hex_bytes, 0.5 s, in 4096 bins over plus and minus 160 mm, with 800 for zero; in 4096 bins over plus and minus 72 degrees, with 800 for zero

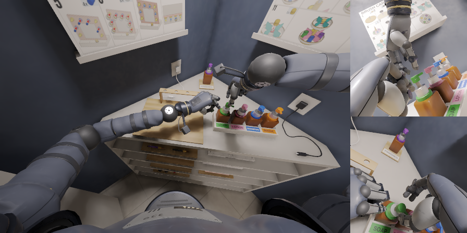R 231 350 369, 0 100 0, 29 0 96, 33, tips 15 23 125, 24 71 125, 6 71 125, -10 40 66, -21 40 60. L 189 391 362, 81 55 21, -50 83 -24, 0, tips 21 -44 80, 17 -48 125, 6 -44 74, -10 -41 66, -22 -39 60. Camera 1394, 0 78 62, 100 0 0

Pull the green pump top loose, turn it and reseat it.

7ED8028B8800800800A9580080080080080080080080080080080080080080080081184F8C4800800800FFF800800800800800800800800800800800800800800800
